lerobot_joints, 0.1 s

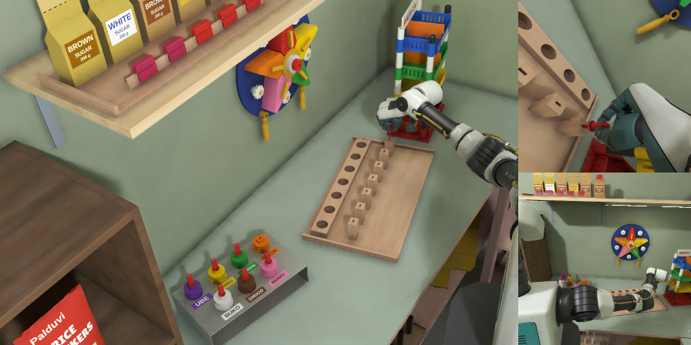R joints 34 58 50 53 -53 -43, 459 -763 116, 3 -38 -93, 100 0 4, 0, tips 15 38 124, 17 55 126, 6 44 69, -10 40 62, -21 39 55. Torso joints 355. Base. Camera 134 737 1250, 37 -67 -65, -91 -40 -10
{"j1.pos": 34.2, "j2.pos": 58.0, "j3.pos": 50.1, "j4.pos": 52.8, "j5.pos": -53.2, "j6.pos": -42.6, "grip.pos": 0, "thumb_x.pos": 14.9, "thumb_y.pos": 37.9, "thumb_z.pos": 124.4, "index_x.pos": 17.1, "index_y.pos": 55.4, "index_z.pos": 126.2, "middle_x.pos": 6.1, "middle_y.pos": 43.7, "middle_z.pos": 69.4, "ring_x.pos": -9.9, "ring_y.pos": 40.3, "ring_z.pos": 61.7, "little_x.pos": -20.7, "little_y.pos": 39.5, "little_z.pos": 55.0, "t1.pos": 354.6, "forward.pos": 0.0, "left.pos": 0.0, "turn_left.pos": 0.0}

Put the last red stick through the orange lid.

{"j1.pos": 34.6, "j2.pos": 61.4, "j3.pos": 56.2, "j4.pos": 52.7, "j5.pos": -58.9, "j6.pos": -38.0, "grip.pos": 0, "thumb_x.pos": 16.3, "thumb_y.pos": 52.5, "thumb_z.pos": 119.5, "index_x.pos": 19.2, "index_y.pos": 40.0, "index_z.pos": 120.7, "middle_x.pos": 6.1, "middle_y.pos": 43.7, "middle_z.pos": 66.5, "ring_x.pos": -9.9, "ring_y.pos": 40.3, "ring_z.pos": 58.8, "little_x.pos": -20.2, "little_y.pos": 39.9, "little_z.pos": 53.9, "t1.pos": 354.7, "forward.pos": 0.0, "left.pos": 0.0, "turn_left.pos": 0.0}
